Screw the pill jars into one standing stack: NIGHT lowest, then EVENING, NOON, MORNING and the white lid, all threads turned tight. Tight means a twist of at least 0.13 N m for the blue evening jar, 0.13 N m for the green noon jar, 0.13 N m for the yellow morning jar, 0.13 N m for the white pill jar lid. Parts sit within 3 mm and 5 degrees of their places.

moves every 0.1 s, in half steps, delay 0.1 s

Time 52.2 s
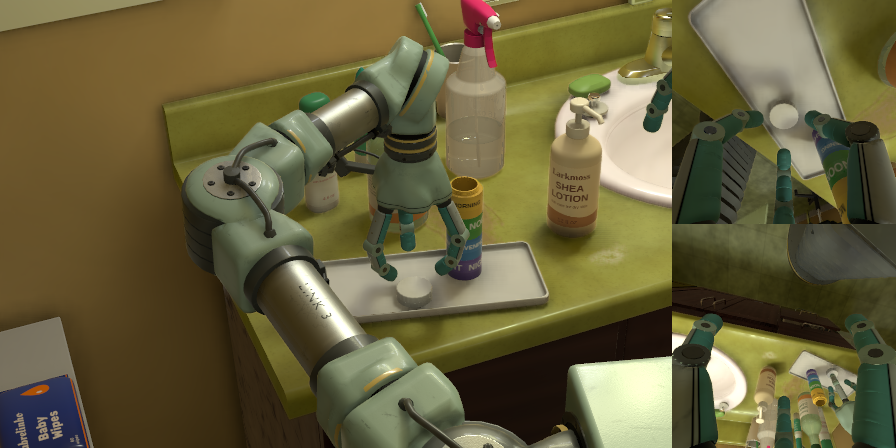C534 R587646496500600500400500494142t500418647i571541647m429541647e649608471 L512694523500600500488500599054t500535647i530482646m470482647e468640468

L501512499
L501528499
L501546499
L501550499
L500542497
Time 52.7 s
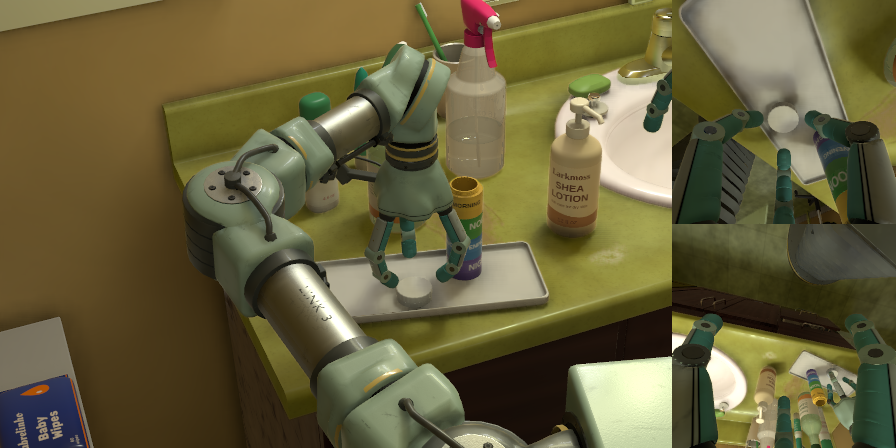C534 R587646496500600500400500494142t500418647i571541647m429541647e649608471 L512698523500600500488500599054t500535647i530482646m470482647e468642468

L500528497503498500500t500495500i497502500m504502500
L500514497t500489500i490506500m510506500
Lt500491497i489506497m511506497
L501500499500500500500t500497500i498501500m502501500
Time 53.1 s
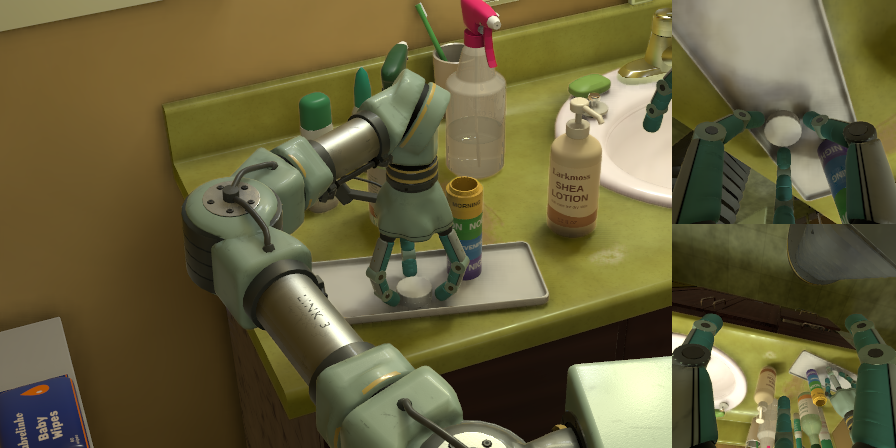C534 R587646496500600500400500494142t500418647i571541647m429541647e649608471 L512705523500600501487499599042t500529647i526485647m475485647e467646468

Lt500495498i495503498m506503498
Lt500483495i481511492m519511492
Lt500472487i467519480m533519480
Lt500468482i461522472m538522472
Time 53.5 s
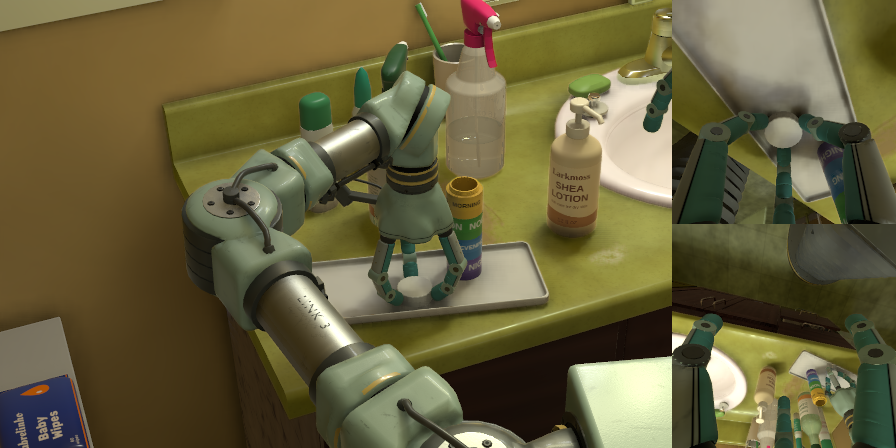C534 R587646496500600500400500494142t500418647i571541647m429541647e649608471 L512705523500600500488500599038t500527646i524486646m476486646e467647468

L500494497t500470484i464521475m536521475
L500484497t500473485i466520477m534520477
L502472496500496500500t500474487i468520479m533519479
L500450492500472500500t500475488i468519480m532518480
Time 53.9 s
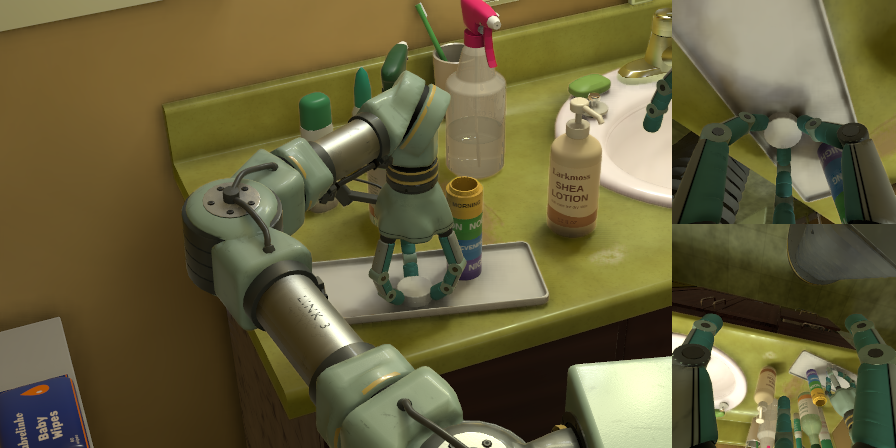C534 R587646496500600500400500494142t500418647i571541647m429541647e649608471 L512704523500600500488500599036t500525646i524486646m477487646e467646468

L501434486500442500500i469519480
L502416482500408500500t500476488i469519481m531518480
L505408482500384500500
L509404489500368500500
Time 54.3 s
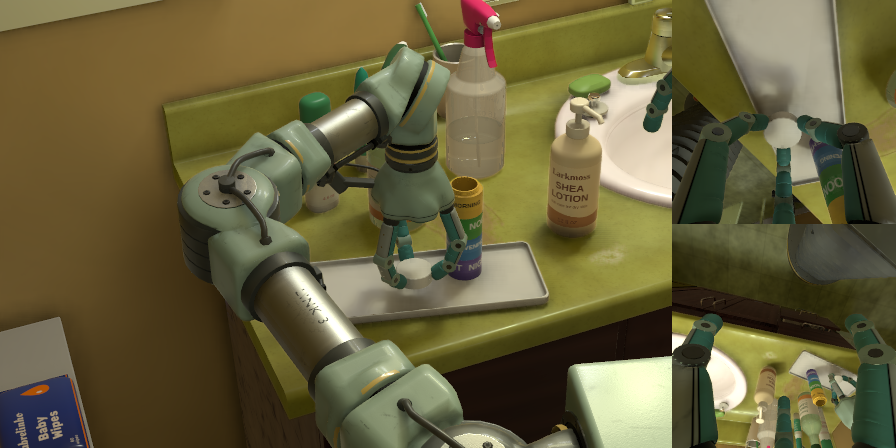C534 R587646496500600500400500494142t500418647i571541647m429541647e649608471 L512695522500600500462500593036t500525646i524486646m477486646e467642467

L516404496500360500500
L524412508500356500500
L530420518500354500500
L537432528500354500500
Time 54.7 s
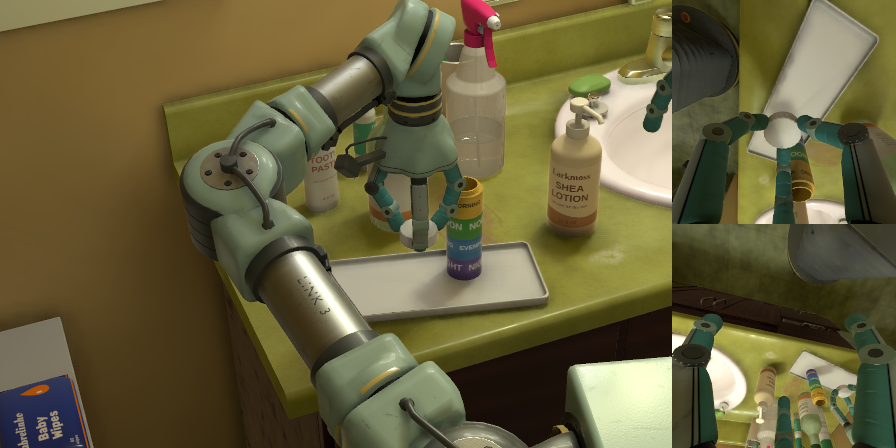C534 R587646496500600500400500494142t500418647i571541647m429541647e649608471 L513680521500600500408500540036t500525646i524486646m477486646e470635467

L540444534500352500500
L544458539500354500500
L545472543501354501500
L545488543501354501500
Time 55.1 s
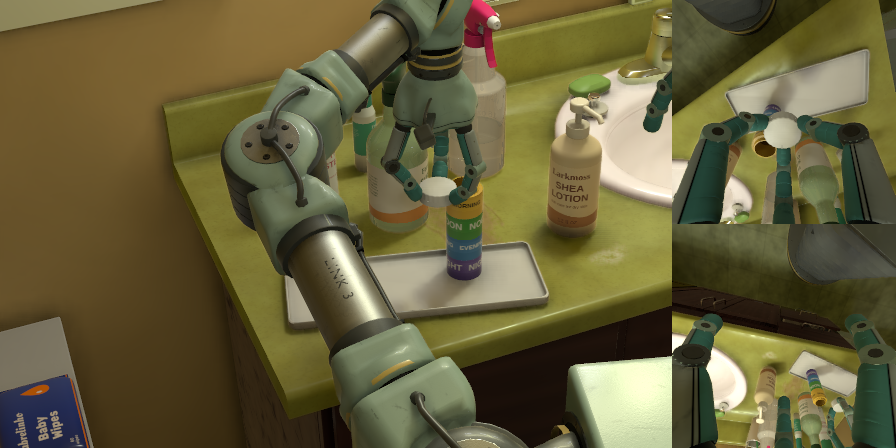C534 R587646496500600500400500494142t500418647i571541647m429541647e649608471 L520670526500600500409500458036t500525646i524486646m477486646e480631471

L541500539503358500500
L533506530501380499500
L522508521501410499500
L512504510501446499500
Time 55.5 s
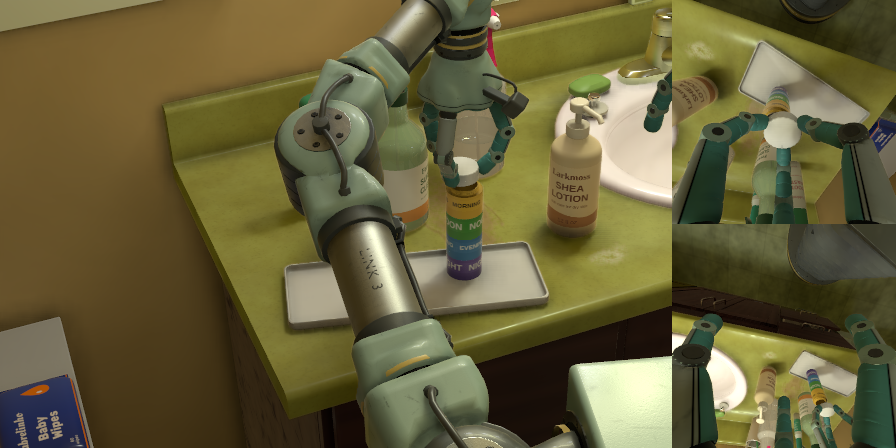C534 R587646497500600500400500494142t500418647i571541647m429541647e649608471 L527669534499600500467500405036t500525646i524486646m477486646e492632476

L506502503503472500500
Lt500476489i469518481m531517481
hold
L500498497500500500500
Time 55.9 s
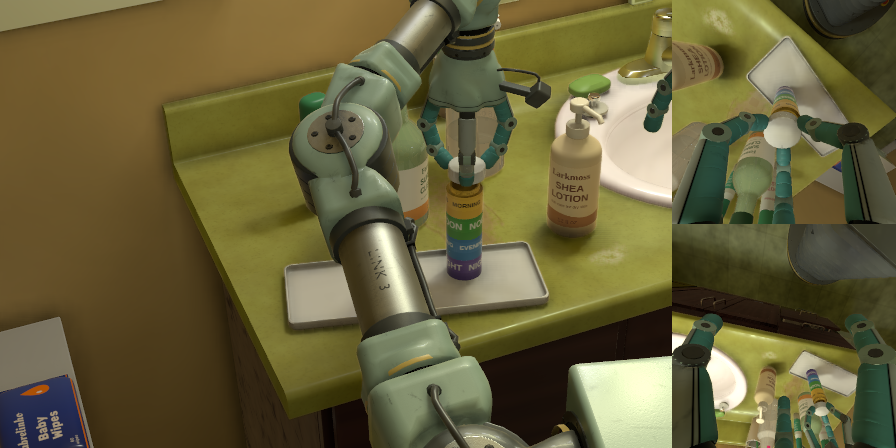C534 R587646496500600500400500494142t500418647i571541647m429541647e649608471 L528670535500600501492501400036t500525646i524486646m477486646e494633477

hold
hold
hold
Lt500477489i470517482m530517482
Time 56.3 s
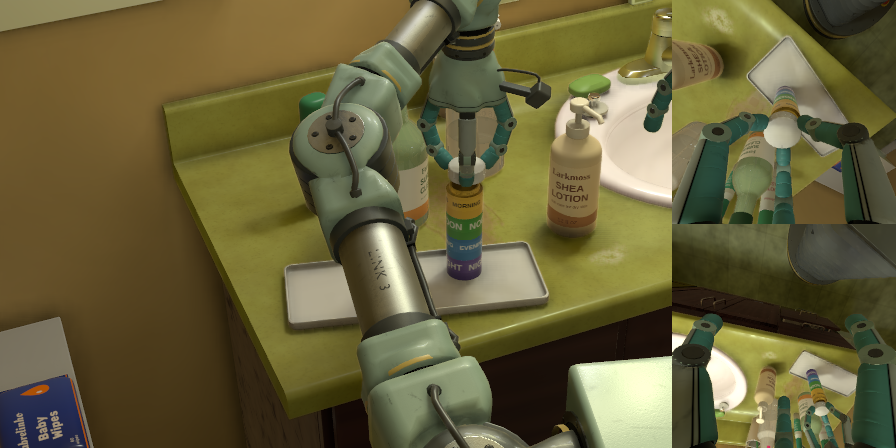C534 R587646496500600500400500494142t500418647i571541647m429541647e649608471 L528670535500600501492501400037t500525646i524486646m477486646e494633477

hold
L499498496
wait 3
L496502496499486499500
L493508493499474499500
L493514493499470499500
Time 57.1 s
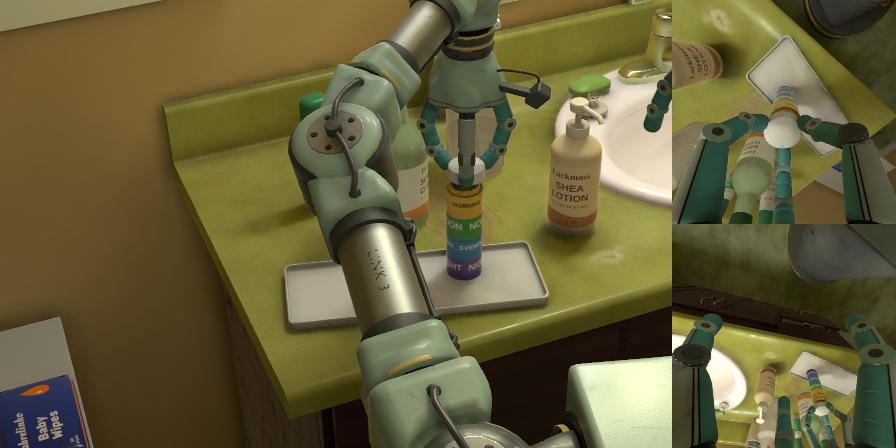C534 R587646496500600500400500494142t500418647i571541647m429541647e649608471 L528670535500600500495500400037t500525646i524486646m477486646e494634477

L496516493500478500500
L499516496
L500514497500502500500
L500508497500534500500
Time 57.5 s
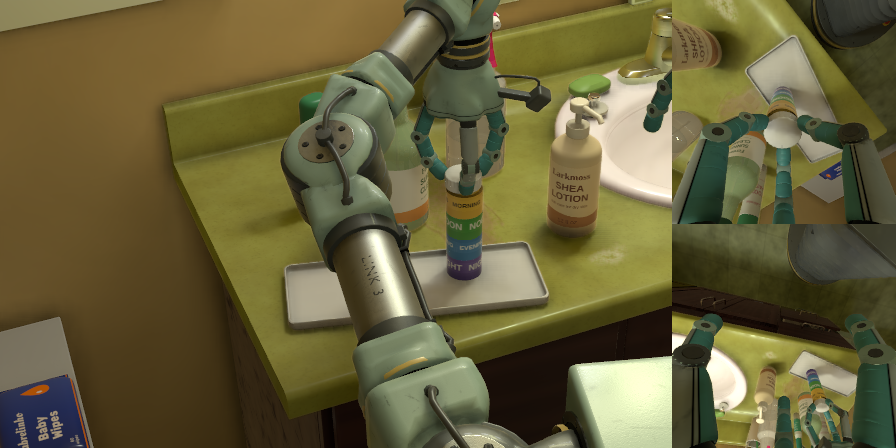C534 R587646496500600500400500494142t500418647i571541647m429541647e649608471 L527673535500600500507500400036t500525646i524486646m477487646e492636477

L499506496500572500500
L497506497500610500500
L499506499500636500500i469518481m531515481
L497508500499650501500
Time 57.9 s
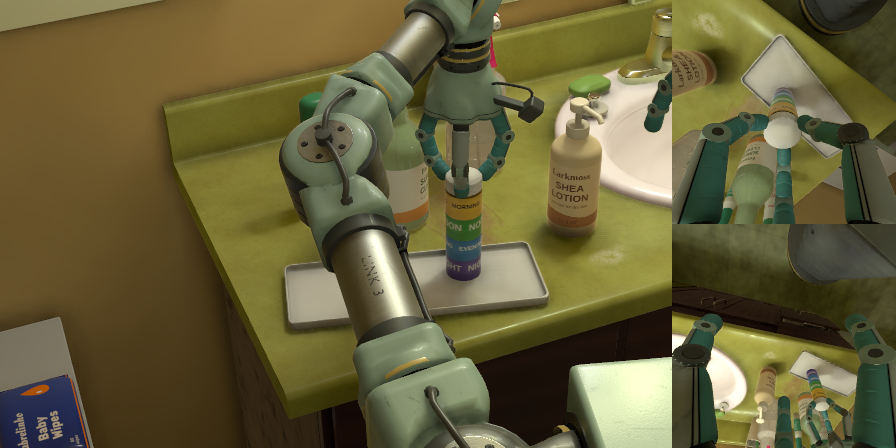C534 R587646496500600500400500494142t500418647i571541647m429541647e649608471 L527674534500600500467500406036t500525646i524486646m477487646e491634477

L497508500499656501500
L499508499499658501500
L499508499499658499500
L499508499499658499500
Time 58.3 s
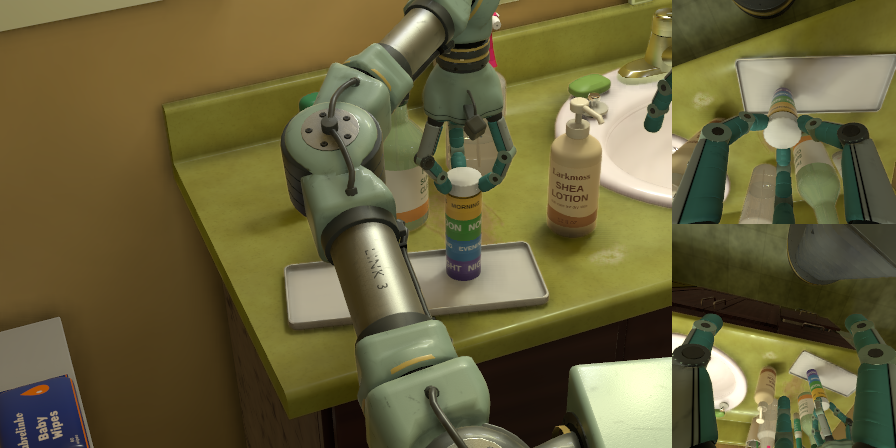C534 R587646496500600500400500494142t500418647i571541647m429541647e649608471 L527674535500600500411500454036t500525646i524486646m478486646e492632476

L499508499499658499500
L500508500500658500500
L501508499500658500500
L501510499500658500500
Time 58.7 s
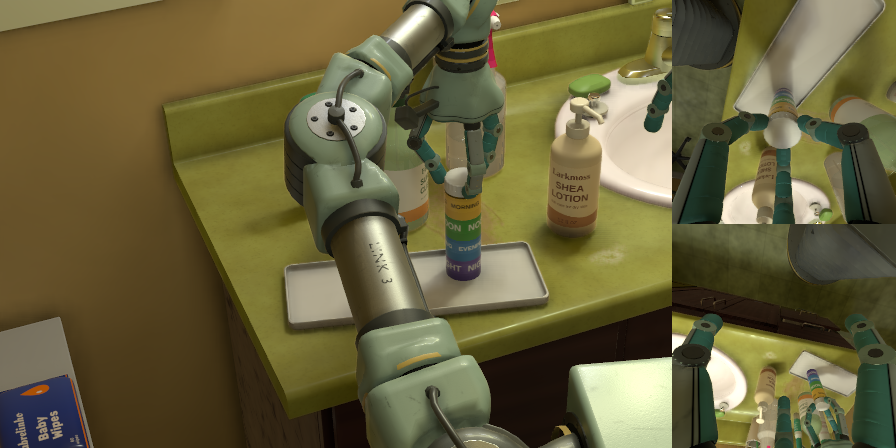C534 R587646496500600500400500494142t500418647i571541647m429541647e649608471 L527674535500600500409501541036t500525646i524486646m478486645e492629475

L500510497500658500500e507502502
L500510497500658500500
L500510497500658500500
L500510497500658500500
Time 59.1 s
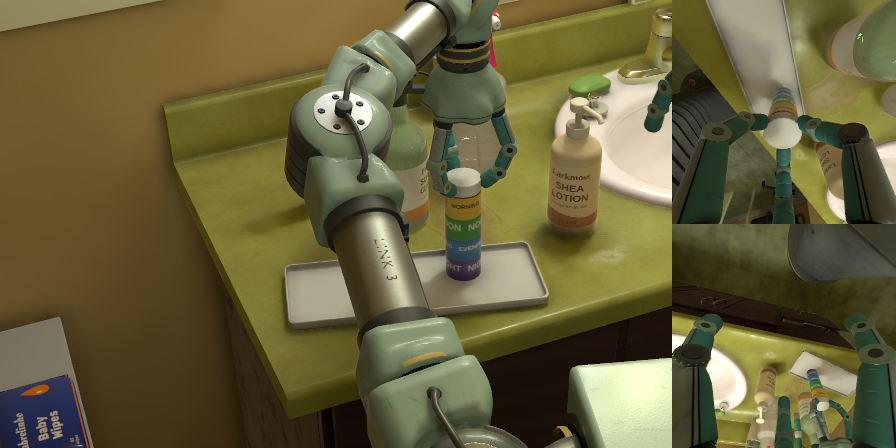C534 R587646496500600500400500494142t500418647i571541647m429541647e649608471 L528674535500600500485500599036t500525646i524486646m478486646e493627474

L500510497500658500500t500476488i468518480m531516481
L499510496500658500500
L499510496500658500500
L499510496500658500500
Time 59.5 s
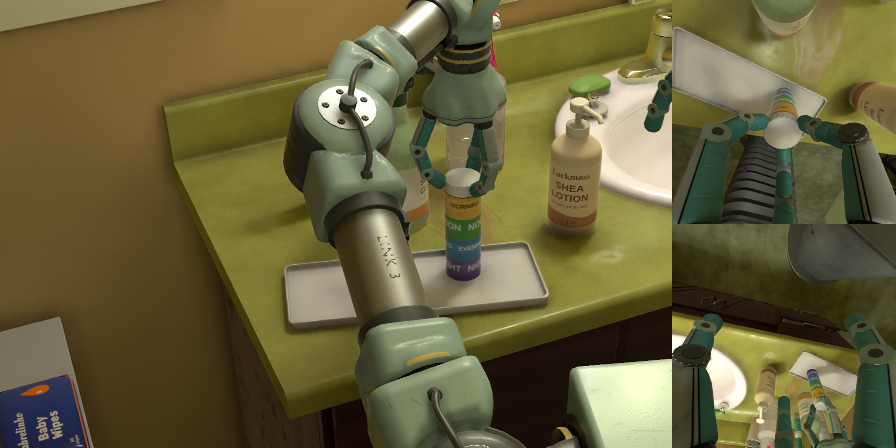C534 R587646496500600500400500494142t500418647i571541647m429541647e649608471 L528674535500600500559500581036t500525646i524486646m478486646e493625474

L499510496499658501500
L499510496499658501500
L499512496499656501500i467518479m532517480
L499512496499648499500
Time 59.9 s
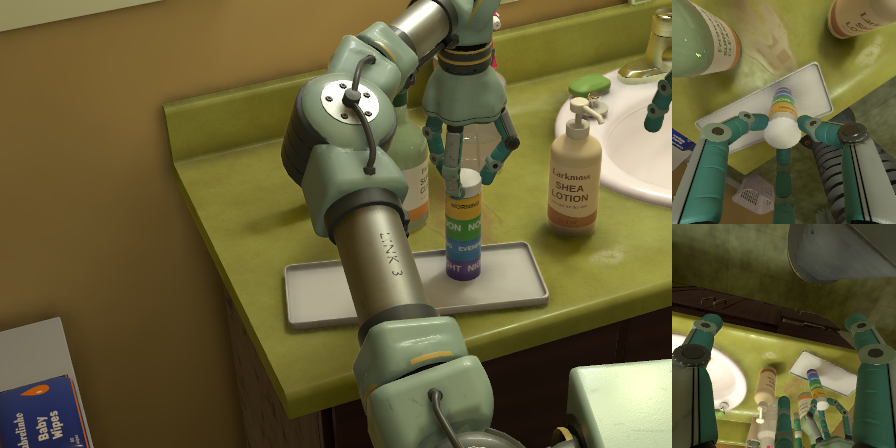C534 R587646496500600500400500494142t500418647i571541647m429541647e649608471 L528674535500600500600500505036t500525646i524486646m478486646e493623473

L497510497499634499500
L497510497499610499500
L497510497499586501500
L497510497499554501500
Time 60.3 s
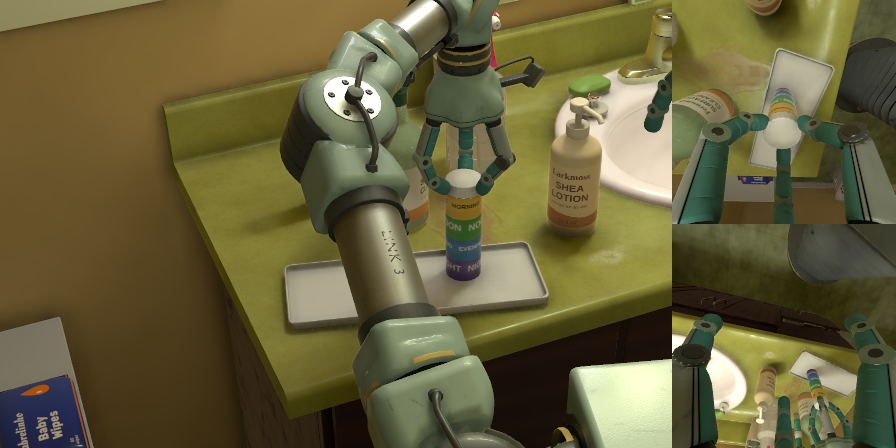C534 R587646496500600500400500494142t500418647i571541647m429541647e649608471 L528674534501600500574500433036t500525646i524486646m478486645e493622473

hold
hold
hold
hold
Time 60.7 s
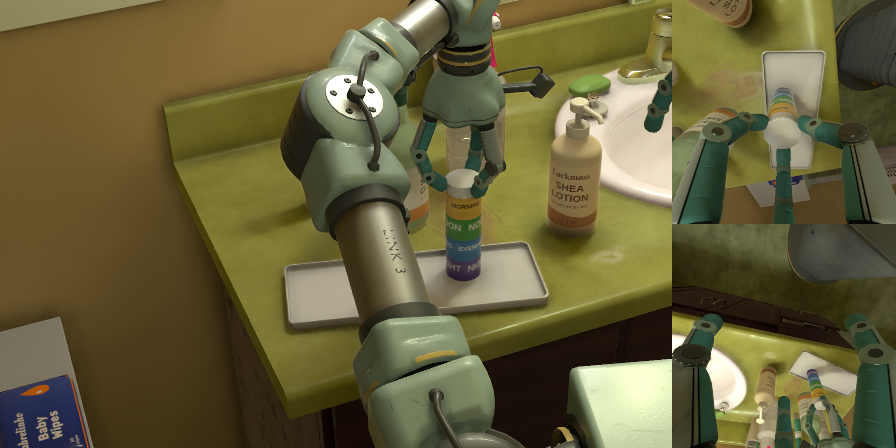C534 R587646496500600500400500494142t500418647i571541647m429541647e649608471 L528674534500600500557500418036t500525646i524486646m478486646e493622473

L499506496t500487495i482510492m518509492
L499502496500498500500t500499500i499500500m501500500
L499500496t500502500i501499500m499499500
L499498496t500503500i502499500m498499500
L499498496t500504500i502499500m497499500
L499498496500494500500t500509500i506496500m493497500
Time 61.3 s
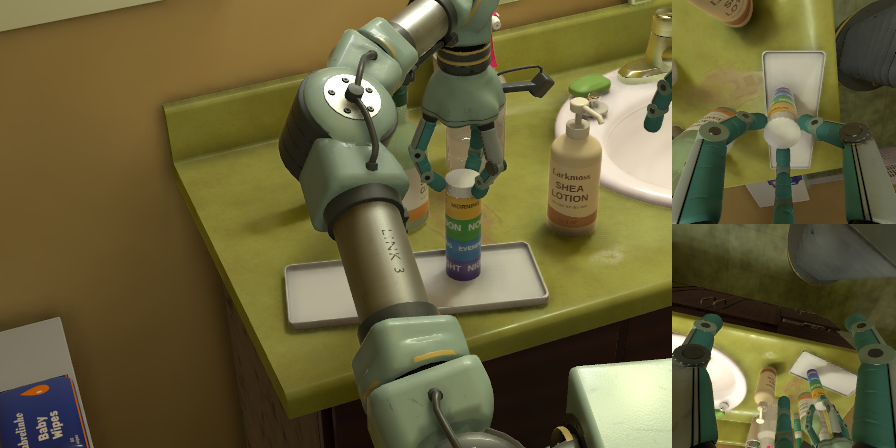C534 R587646497500600500400500494142t500418647i571541647m429541647e649608471 L527674534500600500557500418041t500527646i526485646m476485646e493621472

L499498499500472500500t500510500i509495500m491495500
L499496501500444500500i507496500m493496500
L500496500500414500500t500504501i503498501
L501496499500396500500e507516510
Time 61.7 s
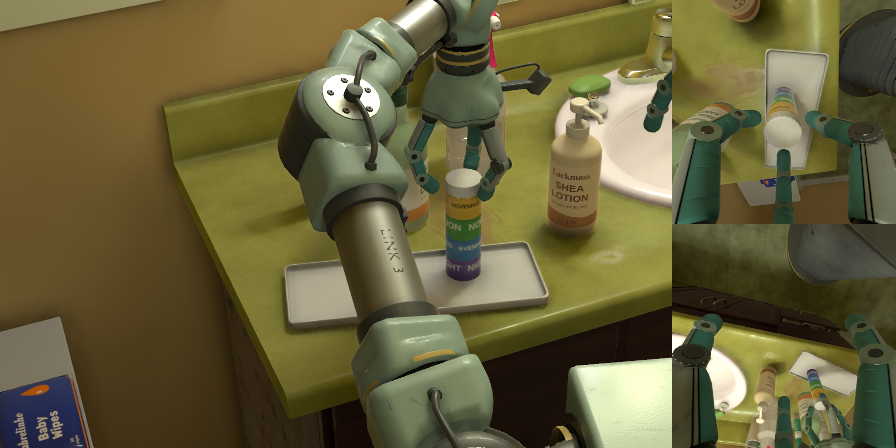C534 R587646496500600500400500494142t500418647i571541647m429541647e649608471 L527674535500600500567500426059t500537646i533481646m468481646e493622473

L500498497500386500500m499500501
L500498497500388500500t500496500i497502500m503502501
R500498497 L499498499500420500500t500488500i490506500m509506501
L500498497500456500500t500487500i489507500m510506500
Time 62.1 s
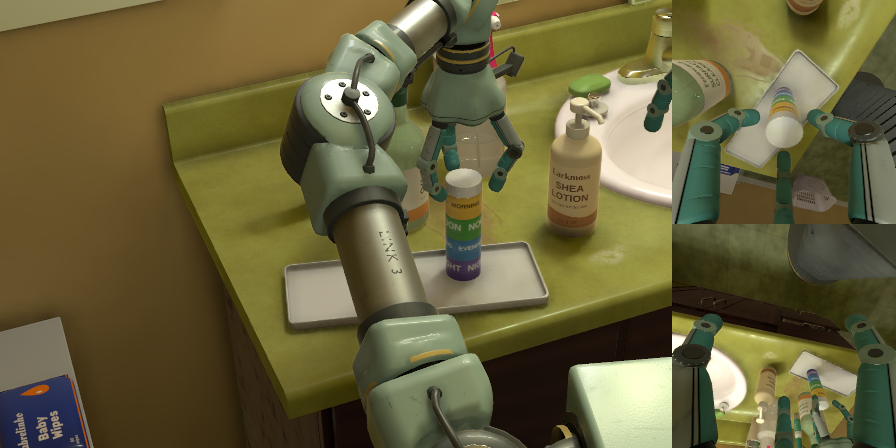C534 R587646496500600500400500494142t500418647i571541647m429541647e649608471 L527674535500600500598500478061t500538647i534480647m467480647e493623473

Lt500489500i489506500m510506500
Lt500491497i489507496m512507496
Lt500482492i478513488m523513488
L499502496500506500500t500480490i474515485m526515485
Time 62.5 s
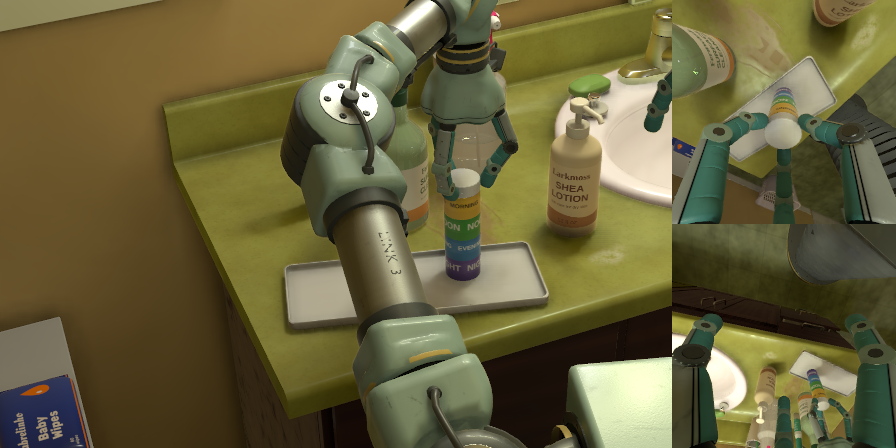C534 R587646496500600500400500494142t500418647i571541647m429541647e649608471 L527674535500600500600500497039t500526647i525486647m475486647e493624473

L497518494500532500500t500482491i476513487m524513487
L498536491500566500500t500481491i475514486m525514486
L498542491500602500500t500480490i474515485m526514485
L497544494499624501500t500476489i470517482m530517482
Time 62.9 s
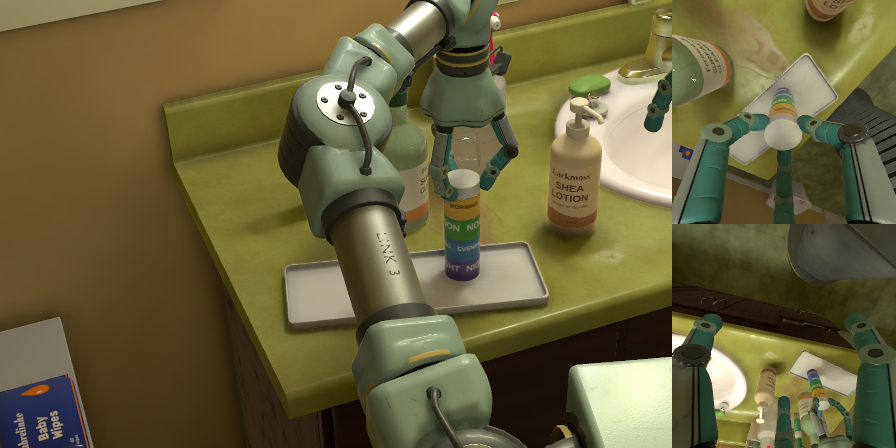C534 R587646496500600500400500494142t500418647i571541647m429541647e649608471 L527675534500600500599500483037t500525646i524486646m477487646e492624473

L496542498499628501500t500473486i466520478m534519478
L496542498496620501500t500471484i463522475m537521475
L496540498496600501500t500470483i463523474m538521474
L496538498496580501500
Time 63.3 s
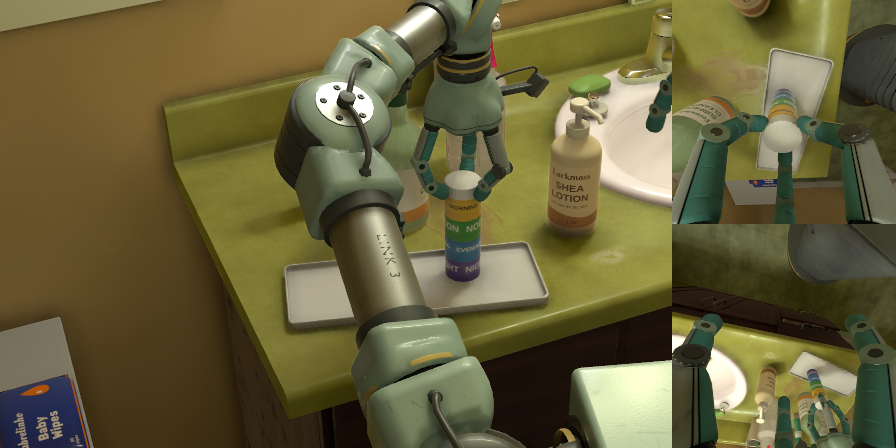C534 R588646496500600500400500494142t500418647i571541647m429541647e649608471 L527676534501600501560501420036t500524645i522485644m476489645e491623473

L496538498496550501500
hold
L494536500497510500500
hold
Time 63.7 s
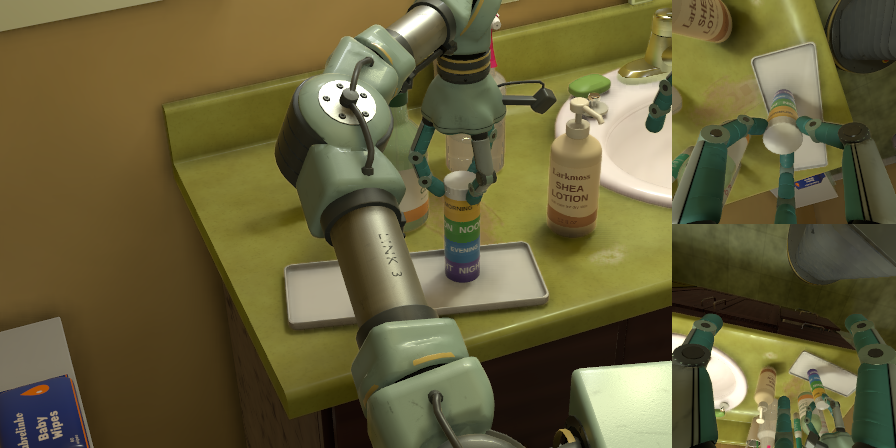C534 R588646496500600500400500494142t500418647i571541647m429541647e649608471 L528676534500600501536500407036t500524644i520483643m474490645e492623473

L494536500
hold
L496530498t500484493i481514491m523511490
L497516497497500503500t500500501i499500500m501500500
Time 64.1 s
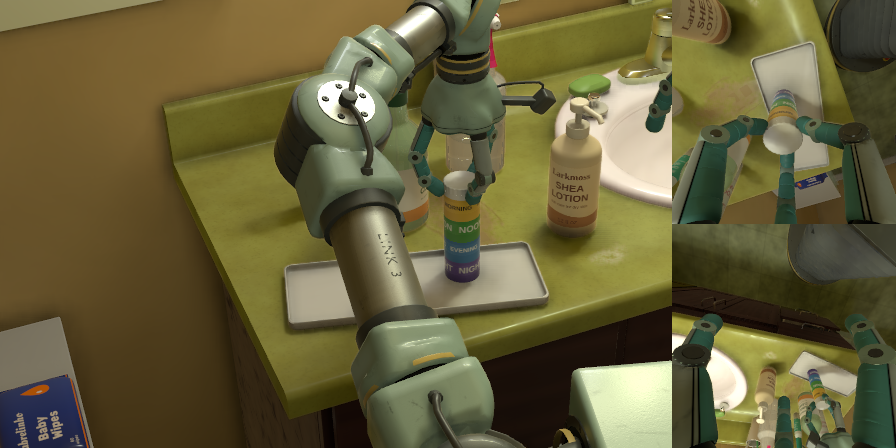C534 R588646496500600500400500494142t500418647i571541647m429541647e649608471 L527676534501600501535501406036t500524644i520483643m474490645e492623473

L497506497t500501500i501499500m499500500
L499500496499498501500t500502500i502499500m499499500
L499498496t500503500i503499501m498499501
Lt500509501i508497502m494496501
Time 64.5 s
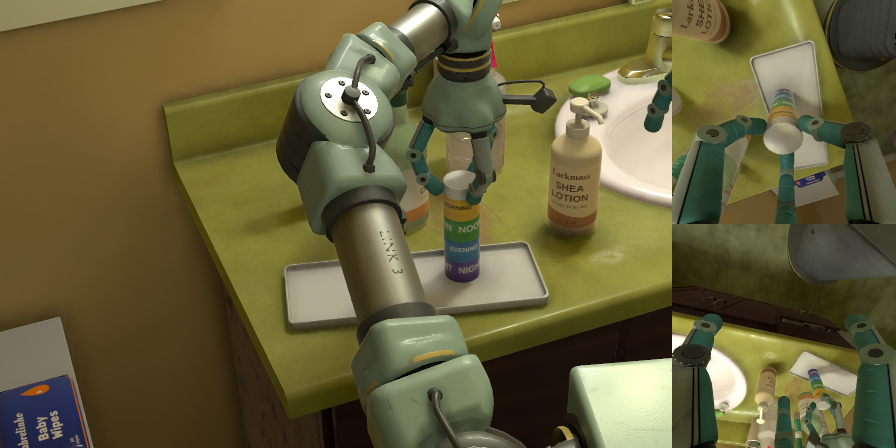C534 R587646497500600500400500494142t500418647i571541647m429541647e649608471 L527676534500600500536500407042t500527644i522482643m471488645e492622473

L500492494t500512502i512497503m494493502
L500478494i509499502
L502458496m498496501
L500438497m500498500
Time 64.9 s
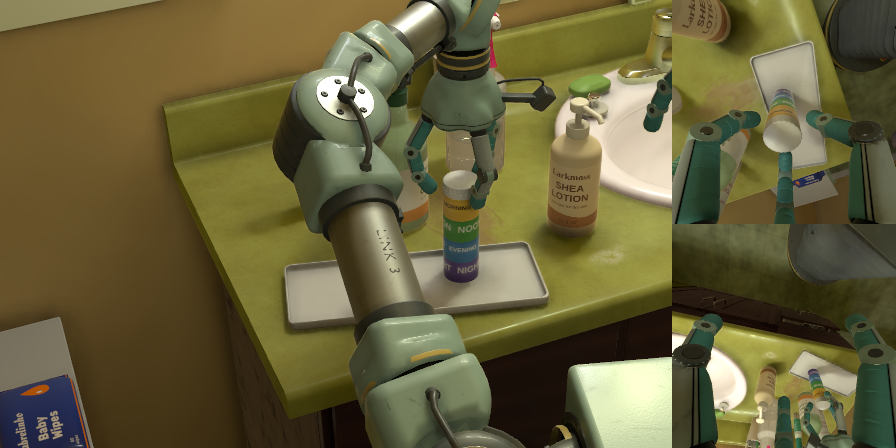C534 R587646496500600500400500494142t500418647i571541647m429541647e649608471 L527675534500600500536500407060t500538646i532480646m466482647e492622472

L502424493
L501414486i501500500
L502416476
L501424469
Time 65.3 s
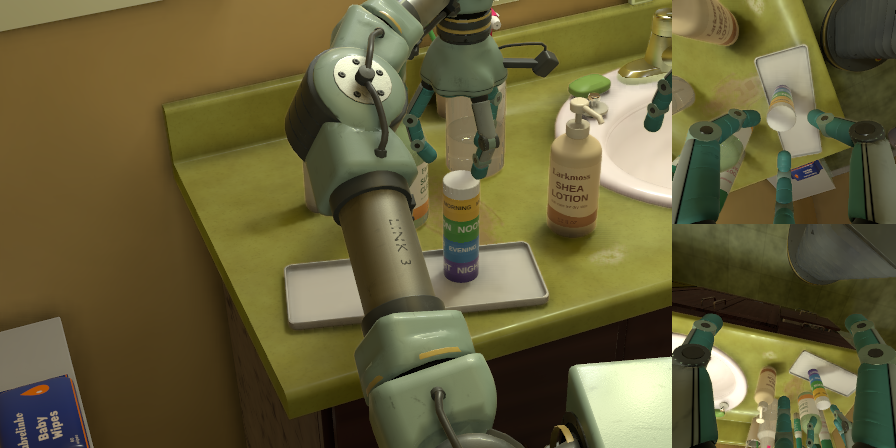C534 R587646496500600500400500494142t500418647i571541647m429541647e649608471 L527661532500600500536500407061t500539646i533480646m466481647e496614469

L501444466
L500464470
L499480479
hold
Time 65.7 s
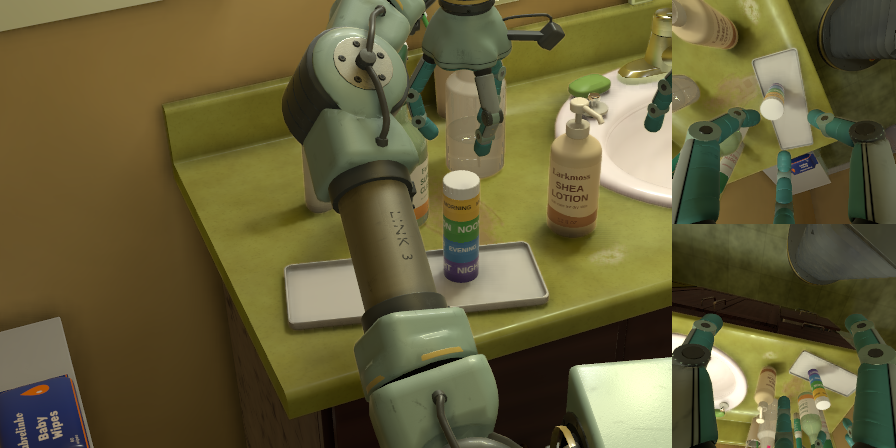C534 R587646496500600500400500494142t500418647i571541647m429541647e649608471 L528653528500600500536500407061t500539646i533480646m466481647e495609466

hold
hold
hold
hold
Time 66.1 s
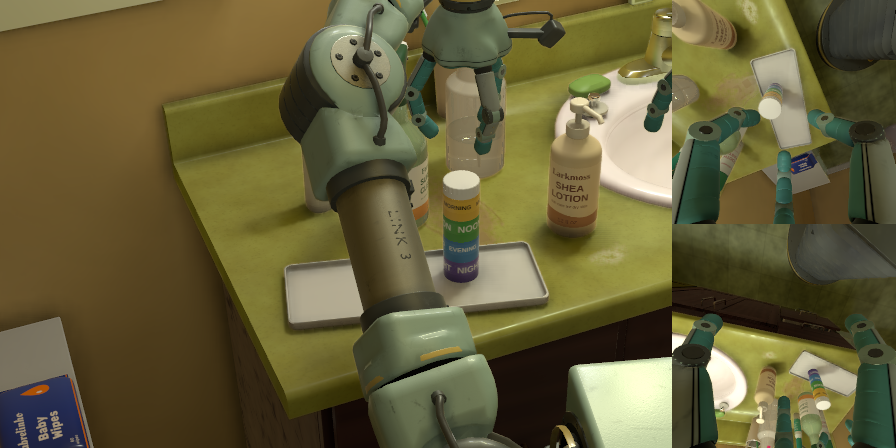C534 R587646496500600500400500494142t500418647i571541647m429541647e649608471 L528653527500600500536500407061t500539646i533480646m466481647e495608466

hold
hold
hold
hold
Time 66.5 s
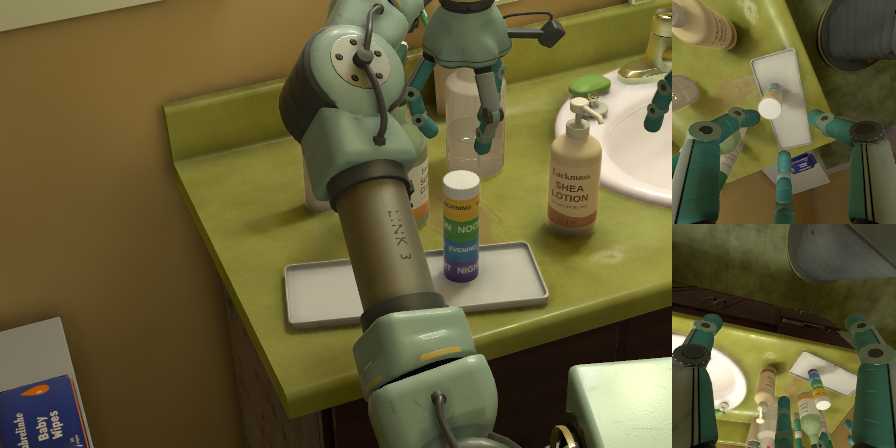C534 R587646496500600500400500494142t500418647i571541647m429541647e649608471 L528653527500600500536500407061t500539646i533480646m466481647e495608466

done
